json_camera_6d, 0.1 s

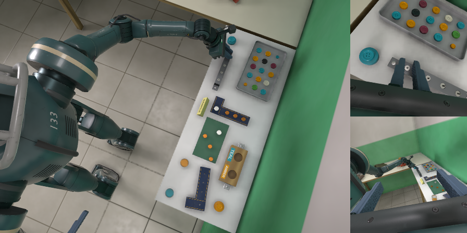R -174 276 628, 49 -83 27, 87 49 -8, 110. L 233 -269 1097, 64 26 72, -13 96 -24, 16. Base. Camera 1847, 0 -23 -97
{"right": {"position": [-0.174, 0.276, 0.628], "rotation": [0.066, -0.278, -0.958, 0.867, 0.492, -0.083], "gripper": 0.110}, "left": {"position": [0.233, -0.269, 1.097], "rotation": [0.759, -0.060, -0.648, -0.125, 0.963, -0.237], "gripper": 0.016}, "base": [0.000, 0.000, 0.000]}

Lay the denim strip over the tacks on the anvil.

{"right": {"position": [-0.174, 0.276, 0.628], "rotation": [0.066, -0.278, -0.958, 0.867, 0.492, -0.083], "gripper": 0.110}, "left": {"position": [0.233, -0.270, 1.093], "rotation": [0.759, -0.060, -0.648, -0.125, 0.964, -0.236], "gripper": 0.016}, "base": [0.000, 0.000, 0.000]}
